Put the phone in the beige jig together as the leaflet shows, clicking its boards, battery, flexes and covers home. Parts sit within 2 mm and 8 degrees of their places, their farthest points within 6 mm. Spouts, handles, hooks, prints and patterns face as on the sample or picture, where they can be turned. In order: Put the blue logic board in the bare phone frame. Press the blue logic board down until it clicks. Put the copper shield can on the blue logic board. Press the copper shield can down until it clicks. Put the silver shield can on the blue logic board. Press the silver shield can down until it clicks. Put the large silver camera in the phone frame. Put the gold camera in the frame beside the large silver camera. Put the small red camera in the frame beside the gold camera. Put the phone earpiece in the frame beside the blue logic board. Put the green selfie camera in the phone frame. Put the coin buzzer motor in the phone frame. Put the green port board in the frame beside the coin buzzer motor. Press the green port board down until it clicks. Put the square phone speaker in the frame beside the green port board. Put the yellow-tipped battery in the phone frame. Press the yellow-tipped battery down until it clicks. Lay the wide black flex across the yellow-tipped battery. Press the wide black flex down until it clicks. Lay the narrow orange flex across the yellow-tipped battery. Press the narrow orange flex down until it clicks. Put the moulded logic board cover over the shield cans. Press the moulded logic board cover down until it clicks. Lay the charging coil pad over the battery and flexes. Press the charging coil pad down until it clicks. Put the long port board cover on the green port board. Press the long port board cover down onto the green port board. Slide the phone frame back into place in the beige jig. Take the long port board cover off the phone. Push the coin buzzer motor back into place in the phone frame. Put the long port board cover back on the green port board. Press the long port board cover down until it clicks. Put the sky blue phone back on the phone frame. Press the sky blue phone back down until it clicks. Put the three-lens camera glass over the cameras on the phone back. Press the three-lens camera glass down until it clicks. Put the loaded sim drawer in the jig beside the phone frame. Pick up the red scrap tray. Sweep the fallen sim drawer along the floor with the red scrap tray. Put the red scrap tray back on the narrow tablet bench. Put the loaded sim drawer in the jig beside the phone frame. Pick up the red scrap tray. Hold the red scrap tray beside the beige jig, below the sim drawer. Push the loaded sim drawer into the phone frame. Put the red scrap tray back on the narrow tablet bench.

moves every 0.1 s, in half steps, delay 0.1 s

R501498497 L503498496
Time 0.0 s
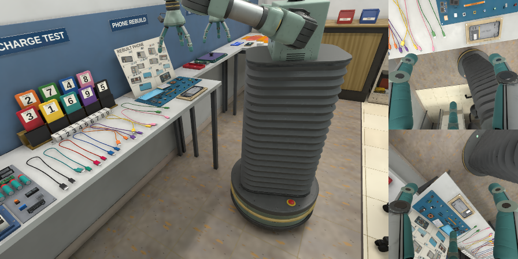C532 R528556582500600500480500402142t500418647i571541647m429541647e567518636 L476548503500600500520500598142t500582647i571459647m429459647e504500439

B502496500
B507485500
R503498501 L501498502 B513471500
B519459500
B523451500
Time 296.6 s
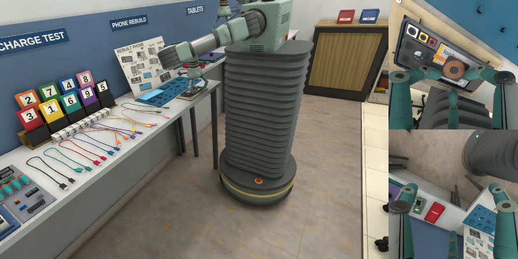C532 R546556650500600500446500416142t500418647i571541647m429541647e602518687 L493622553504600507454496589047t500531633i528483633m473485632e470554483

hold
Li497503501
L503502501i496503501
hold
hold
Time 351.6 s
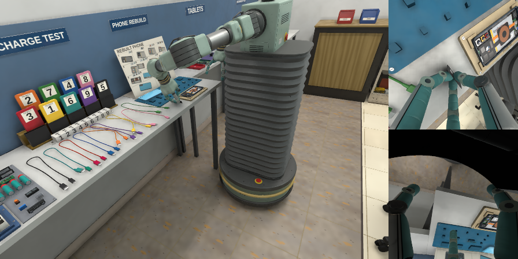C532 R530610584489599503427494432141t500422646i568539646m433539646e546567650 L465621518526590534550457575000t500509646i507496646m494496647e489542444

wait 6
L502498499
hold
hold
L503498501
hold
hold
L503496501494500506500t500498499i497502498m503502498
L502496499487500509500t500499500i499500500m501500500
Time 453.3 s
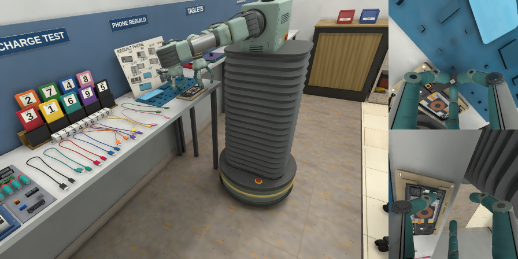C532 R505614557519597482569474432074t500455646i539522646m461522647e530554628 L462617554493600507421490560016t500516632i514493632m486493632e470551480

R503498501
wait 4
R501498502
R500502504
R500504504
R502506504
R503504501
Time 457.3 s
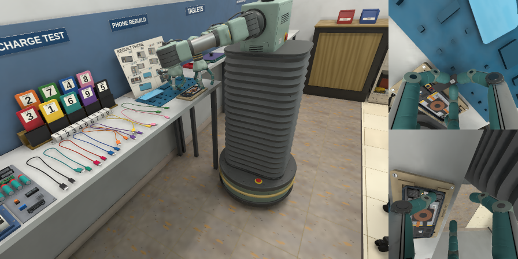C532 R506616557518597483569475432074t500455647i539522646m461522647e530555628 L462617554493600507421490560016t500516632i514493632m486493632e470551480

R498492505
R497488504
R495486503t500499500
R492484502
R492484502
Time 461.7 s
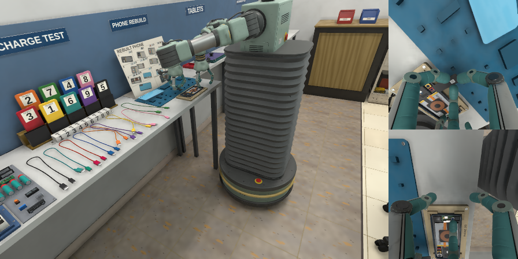C532 R504618571505599509546506412074t500455646i539522646m461522647e529548629 L462617554493600507421490560016t500516632i514493632m486493632e470551480

hold
R504498503
R504498503
hold
hold
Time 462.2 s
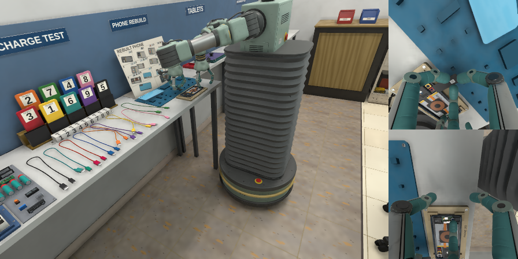C532 R504618572505599509546505412074t500455646i539522646m461523647e529548630 L462617554493600507421490560016t500516632i514493632m486493632e470551480

hold
hold
R504498503m501499500
hold
hold
R505498502
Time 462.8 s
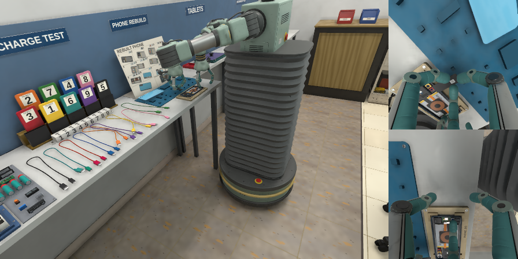C532 R504618572505599509546505412074t500455646i539522646m461522646e530548630 L462617554493600507421490560016t500516632i514493632m486493632e470551480

hold
hold
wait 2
R504496503
hold
R502498504
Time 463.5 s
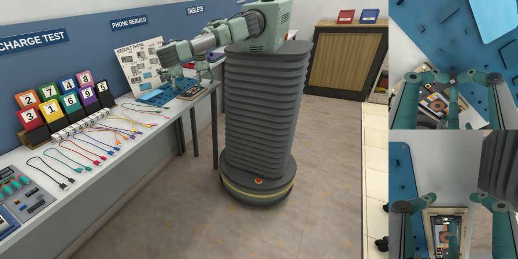C532 R504618572505599509546505412074t500455646i539522646m461522647e530548630 L462617554493600507421490560016t500516632i514493632m486493632e470551480

R502498504m501500500
hold
hold
hold
hold
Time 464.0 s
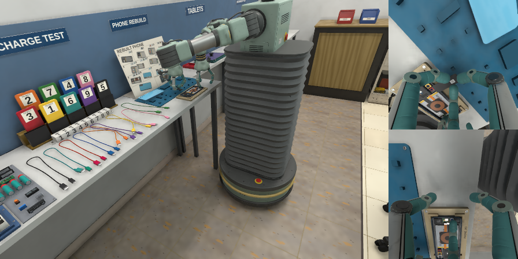C532 R504618573505599509546505412074t500455646i539522646m461522647e530548631 L462617554493600507421490560016t500516632i514493632m486493632e470551480

R505498502
hold
hold
R503498501
Rm502500500
hold
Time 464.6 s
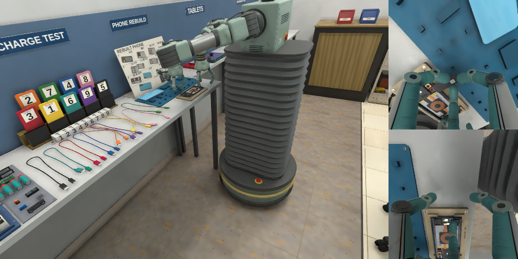C532 R505618573505599509546505412074t500455646i539522646m460523647e530548631 L462617554493600507421490560016t500516632i514493632m486493632e470551480

hold
Rm502499500
R504498503
hold
hold
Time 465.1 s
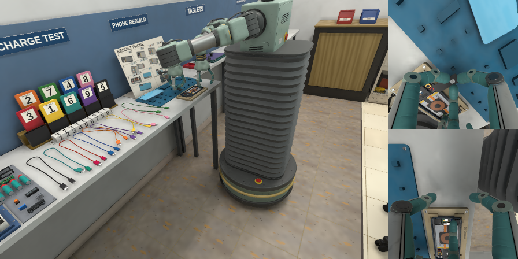C532 R505618573505599509546505412074t500455646i539522646m461523647e530548631 L462617554493600507421490560016t500516632i514493632m486493632e470551480

hold
R503496501m503498500
R502496499e499508494
R499496498
R497496499
R495496503
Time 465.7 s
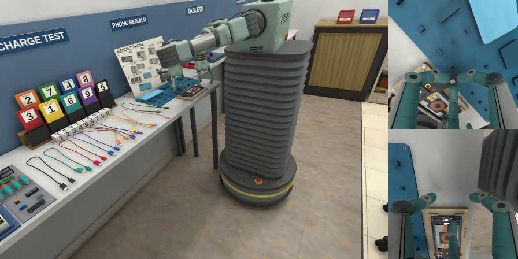C532 R505618573505599509546505412074t500455646i539522646m461523647e530549631 L462617554493600507421490560016t500516632i514493632m486493632e470551480

R496496505
R497498504
Rm501499499
R502500504
R505500504m500499499
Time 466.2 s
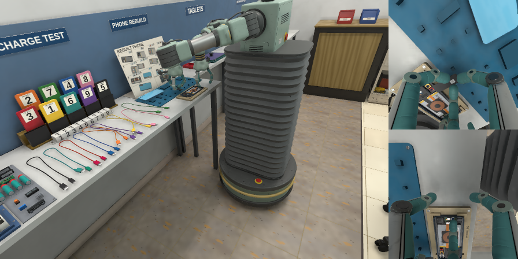C532 R503618573505599509546505412073t500455646i539522646m462522647e530549631 L462617554493600507421490560016t500516632i514493632m486493632e470551480

hold
R505498504m501499500
hold
hold
hold
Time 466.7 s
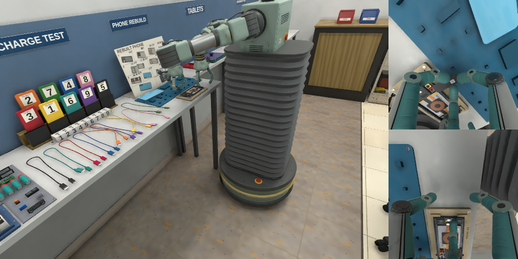C532 R503618574505599509546505412075t500455646i539522646m460523646e530549631 L462617554493600507421490560016t500516632i514493632m486493632e470551480

R504498500
R506498499m503498500
R508498498
R508498498
R508498498m504498500
R510498497
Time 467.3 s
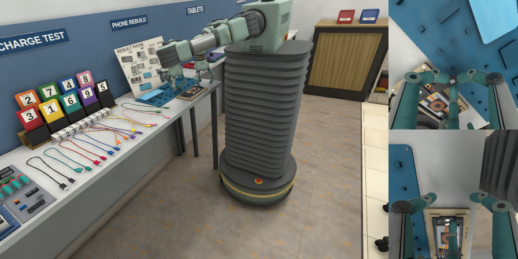C532 R504618573505599509546505412074t500455646i539522646m460522647e530549631 L462617554493600507421490560016t500516632i514493632m486493632e470551480

hold
R506496499
R504496498m504499500
R501496497
Rm501500500
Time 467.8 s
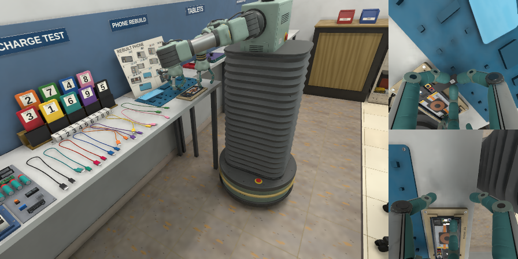C532 R505618573505599509546505412072t500455646i539522646m463522647e530549631 L462617554493600507421490560016t500516632i514493632m486493632e470551480

R500496496m498501500
R501496497m497501500
R499496498
R498498501
R497498504500500500500
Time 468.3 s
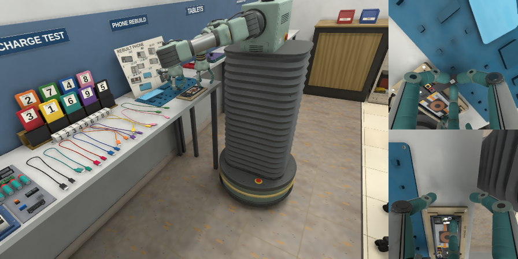C532 R504618572505599509546506412073t500455646i539522646m462522647e530549630 L462617554493600507421490560016t500516632i514493632m486493632e470551480

R496498505
R497496506
R497496504
R499498503
R501498502
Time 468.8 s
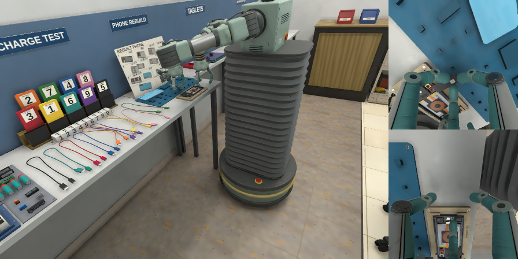C532 R503618573505599509546505412074t500455646i539522646m461523647e530549630 L462617554493600507421490560016t500516632i514493632m486493632e470551480

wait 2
R504498503
hold
R505500504
hold
R505498504
